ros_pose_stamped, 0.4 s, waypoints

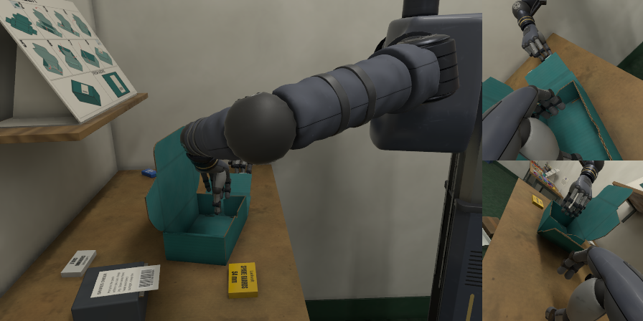R 517 -189 46, 3 35 -94, 9 93 35, 52, tips 15 13 124, 24 80 125, 6 80 125, -10 40 66, -22 39 59. L 483 127 100, 0 -2 -100, -12 99 -2, 71, tips 15 -4 124, 22 -90 125, 4 -90 126, -12 -90 122, -28 -92 108. Base. Camera 174 928 487, 29 -91 -31, -96 -29 -4
right_pose: {position: {x: 0.5173, y: -0.1889, z: 0.0462}, orientation: {x: 0.046, y: 0.983, z: 0.179, w: 0.007}}
right_gripper: {position: 0.0517}
right_thumb: {thumb_x: 0.0152, thumb_y: 0.0134, thumb_z: 0.1243}
right_index: {index_x: 0.0235, index_y: 0.0802, index_z: 0.1254}
right_middle: {middle_x: 0.0064, middle_y: 0.0799, middle_z: 0.1248}
right_ring: {ring_x: -0.0097, ring_y: 0.0400, ring_z: 0.0659}
right_little: {little_x: -0.0216, little_y: 0.0392, little_z: 0.0594}
left_pose: {position: {x: 0.4831, y: 0.1271, z: 0.1004}, orientation: {x: -0.060, y: 0.998, z: -0.008, w: 0.002}}
left_gripper: {position: 0.0706}
left_thumb: {thumb_x: 0.0152, thumb_y: -0.0043, thumb_z: 0.1244}
left_index: {index_x: 0.0215, index_y: -0.0900, index_z: 0.1250}
left_middle: {middle_x: 0.0039, middle_y: -0.0897, middle_z: 0.1255}
left_ring: {ring_x: -0.0123, ring_y: -0.0900, ring_z: 0.1217}
left_little: {little_x: -0.0279, little_y: -0.0920, little_z: 0.1083}
base: {forward: 0.0000, left: 0.0000, turn_left: 0.000}

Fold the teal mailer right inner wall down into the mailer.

right_pose: {position: {x: 0.5199, y: -0.1792, z: 0.0521}, orientation: {x: 0.041, y: 0.978, z: 0.205, w: 0.009}}
right_gripper: {position: 0.0519}
right_thumb: {thumb_x: 0.0154, thumb_y: 0.0130, thumb_z: 0.1243}
right_index: {index_x: 0.0235, index_y: 0.0802, index_z: 0.1255}
right_middle: {middle_x: 0.0064, middle_y: 0.0801, middle_z: 0.1248}
right_ring: {ring_x: -0.0098, ring_y: 0.0401, ring_z: 0.0653}
right_little: {little_x: -0.0214, little_y: 0.0392, little_z: 0.0594}
left_pose: {position: {x: 0.4726, y: 0.1785, z: 0.0704}, orientation: {x: -0.054, y: 0.998, z: -0.013, w: 0.003}}
left_gripper: {position: 0.0711}
left_thumb: {thumb_x: 0.0153, thumb_y: -0.0043, thumb_z: 0.1244}
left_index: {index_x: 0.0216, index_y: -0.0901, index_z: 0.1249}
left_middle: {middle_x: 0.0035, middle_y: -0.0893, middle_z: 0.1255}
left_ring: {ring_x: -0.0123, ring_y: -0.0907, ring_z: 0.1216}
left_little: {little_x: -0.0280, little_y: -0.0919, little_z: 0.1084}
